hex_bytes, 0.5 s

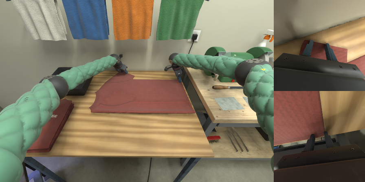R 363 636 861, 38 93 0, -1 0 100, 32. L -115 635 981, 29 84 46, 85 0 -52, 40. Base. Head 0 41. Camera 1433, 0 66 75, 100 0 0

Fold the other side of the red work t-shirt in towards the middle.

8057E380680A8067FFCA38047FB80A801808800B9C800800800800800
